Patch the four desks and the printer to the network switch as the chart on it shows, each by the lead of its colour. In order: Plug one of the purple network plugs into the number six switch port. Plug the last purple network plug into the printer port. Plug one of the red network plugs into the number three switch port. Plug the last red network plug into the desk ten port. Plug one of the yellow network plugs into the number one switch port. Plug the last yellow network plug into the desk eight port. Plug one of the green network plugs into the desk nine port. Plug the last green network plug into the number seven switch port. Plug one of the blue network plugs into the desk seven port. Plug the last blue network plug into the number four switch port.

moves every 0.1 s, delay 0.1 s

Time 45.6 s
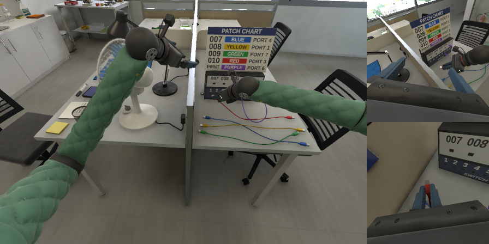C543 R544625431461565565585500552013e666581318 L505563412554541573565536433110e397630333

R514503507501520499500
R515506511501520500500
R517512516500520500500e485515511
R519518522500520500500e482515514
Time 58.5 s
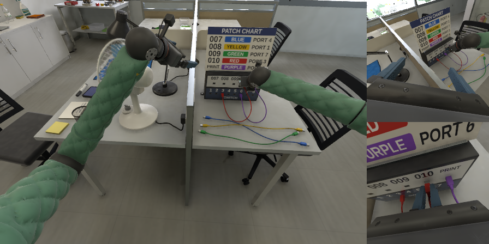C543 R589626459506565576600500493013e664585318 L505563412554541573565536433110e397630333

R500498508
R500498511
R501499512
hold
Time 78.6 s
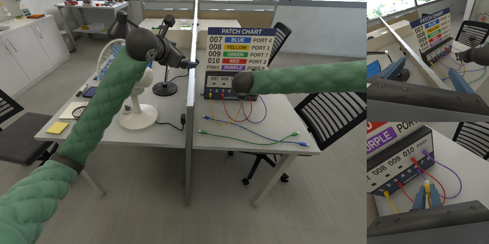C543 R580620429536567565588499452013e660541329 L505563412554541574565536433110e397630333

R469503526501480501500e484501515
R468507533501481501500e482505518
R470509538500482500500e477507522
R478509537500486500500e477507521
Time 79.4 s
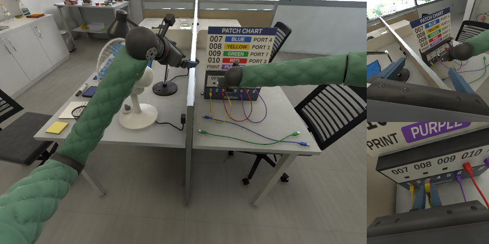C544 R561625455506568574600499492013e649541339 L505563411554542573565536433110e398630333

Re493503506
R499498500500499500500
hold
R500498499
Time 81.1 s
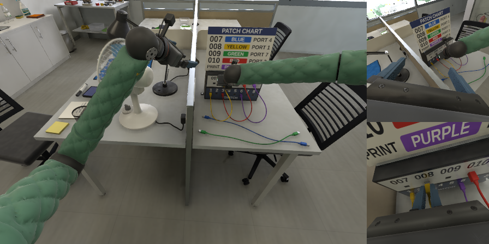C543 R562625462506567574600499492013e646542342 L505562412554541574565536433110e398630333

R500498511
R500498509
hold
hold
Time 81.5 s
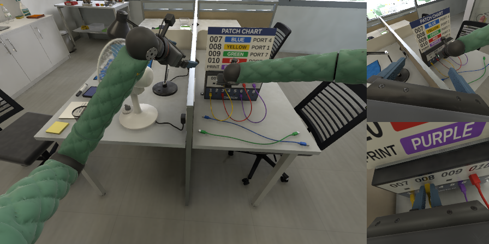C543 R562625464506568573600499493013e645542343 L505562412554541574565536433110e398630334

R500498503501500500500e494502505
R499498499500500500513e496500503
Re495502504
R499498499
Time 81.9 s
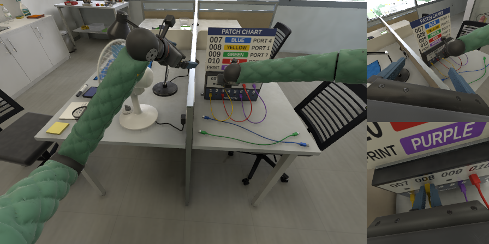C543 R562626463506569572600500493021e645542342 L505563412554542573565536433110e398630333

R499497498
hold
hold
R499497497
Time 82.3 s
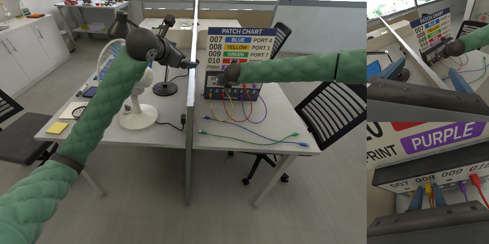C544 R562626463506568573600499493026e645542342 L505563411554541574565536433110e398630333

R498491489
R496483479500498500500e505493495
R493477466500493500500e513490488
R490477457500488500500e520492482
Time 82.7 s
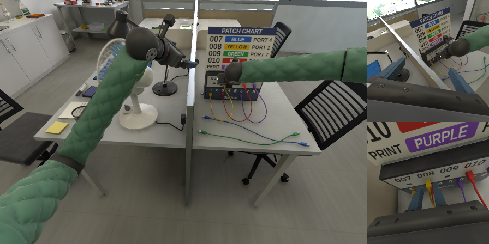C544 R561621457504568573600500495026e648539340 L505563411554542573565536433110e398630333

R487482455500484500500e522494480
R486490459500482501500e520497481
R485496464500481501500e516499484
R485499468500481500500e511499488
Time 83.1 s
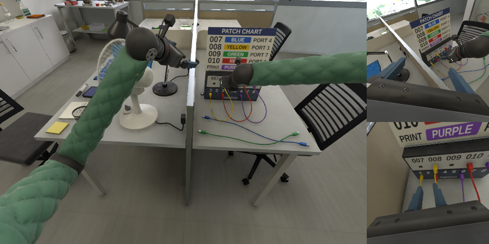C543 R556616440487568572598500517026e658536331 L505563412554541574565536433110e398630333

R485501469500481500500e510498489
R485502468500480500500e510497489
R487503469500481500500e506495492
R486505469500480500500e504495494
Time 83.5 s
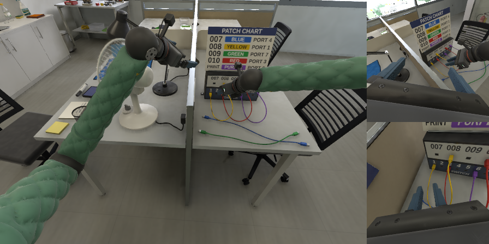C543 R550617427468568566590500544026e664535324 L505563412554541573565536433110e398630333

R486507469499481500500e506505494
R487510469499481500500e504506496
R487513468500480500500e502502498
R486513469500481500500e501503500
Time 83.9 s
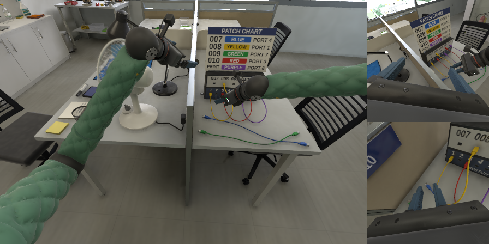C543 R544620415452568555575500566026e668535319 L505563412554541573565536433110e397630333

R486517467500481500500e502509500
R485522467500481500500e500513503
R483528469500481500500e497522507
R481533472499482500500e494527511
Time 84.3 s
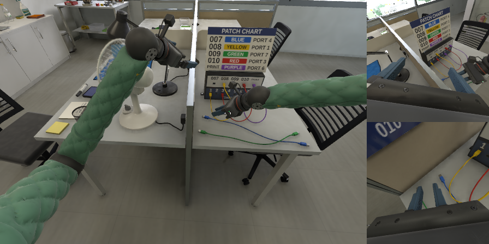C543 R539629402439568540554499584026e670539317 L505563412554541574565536433110e397630333

R481534480499486500500e488523517
R483528489500492500500e485516519
R487521495501496500500e486512517
R492515498500498500500e489510513
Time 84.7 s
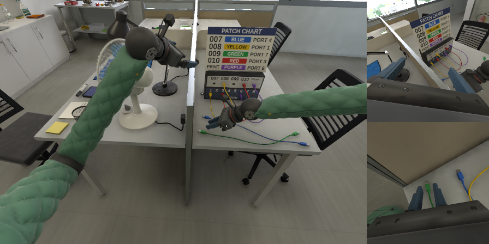C543 R532642396433568529539500592026e667547322 L505563412554542574565536433110e397630333

R496505499
hold
hold
hold
R493507500500499500500e494514508
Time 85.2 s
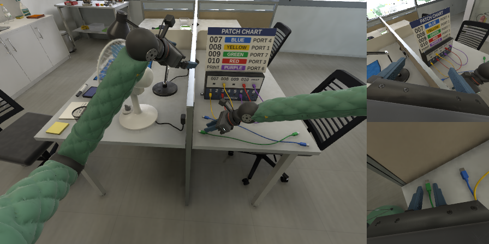C543 R531646396432568528538500593026e665549324 L505563412554541574565536433110e397630333

R488515501500497500500e491525510
R489517501500497500500e491523510
R493512500
R496508499501499500500
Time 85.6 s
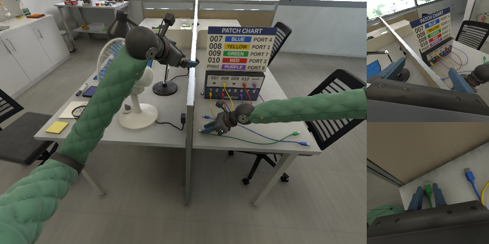C543 R528650397431568526535500594026e663555326 L505562412554542573565536433110e398630333

R498503498
hold
R499500498
R499499499500500499474
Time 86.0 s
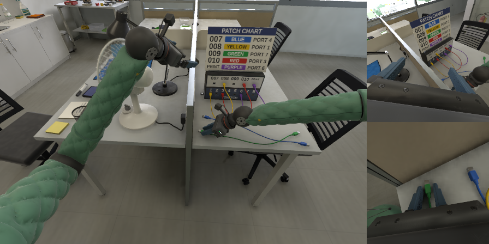C543 R527653397431568525534500594026e662556327 L505562412554541574565536433110e398630333

hold
R498498498500500500500
hold
R499499498
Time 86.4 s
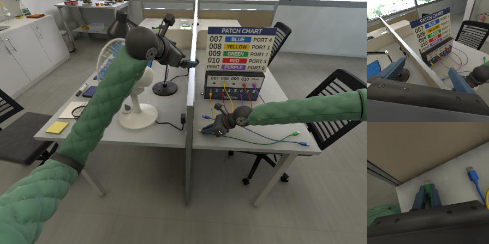C543 R527653397431568525534500594013e662556327 L505563412554541573565536433110e398630333

hold
hold
R499486499500501500500
R501472501500503500500
R505456507500507500500
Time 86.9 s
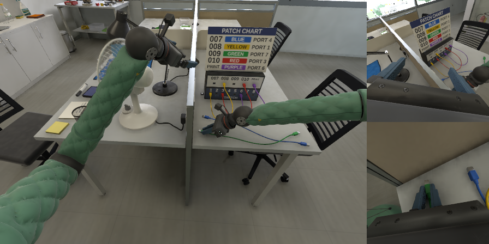C543 R527651397431568525535500594013e663556326 L505563412554541573565536433110e398630333

R509450512500512499500
R513454517500517499500
R516464521500519500500
R517475522500520500500e505506495
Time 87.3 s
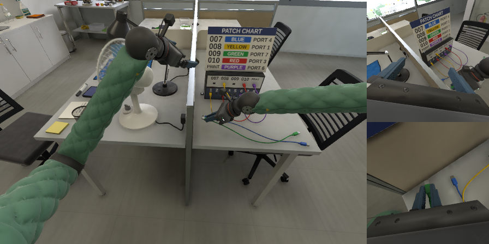C543 R532633402436568536549500587013e667550321 L505562412554541574565536433110e398630333

R517480522501521500500e503508497
R516484521501520500500
R517487521501520500500
R518487522500520500500
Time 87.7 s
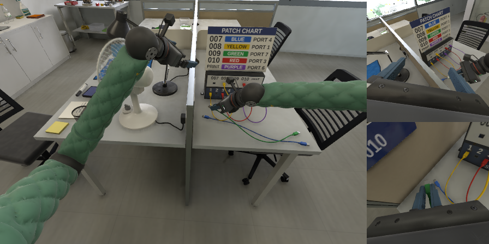C543 R539624412449568553572500569013e670552318 L505562412554542573565536433110e398630334

R519489522500521500500
R520490523501520500500e492505509
R521491524501520499500
R523492525500520499500
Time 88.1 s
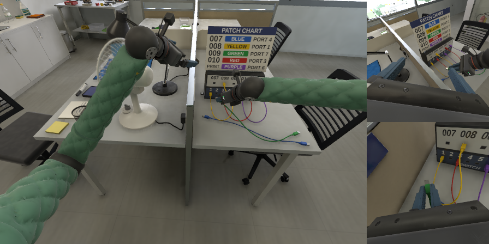C543 R547620421466568565589500546013e669555318 L505562412554541573565536433110e397630333

R525495526500521500500
R530498529500520500500e489506512
R534502531500520499500e490503512
R537506536501519499500e489505513
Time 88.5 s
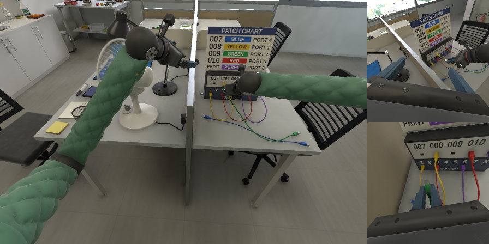C544 R559620433486568572598500518013e667557321 L505563412554542573565536433110e397630333

R535511539501516499500e487508515
R526509538500511500500
R517508532500507500500
R508505523
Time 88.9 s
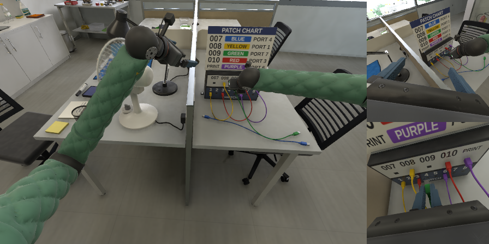C544 R573623448503568573600500496013e663558326 L505562412554542573565536433110e398630333

R502502514501501499500
R500500507
R499499501
R499498499500500500500
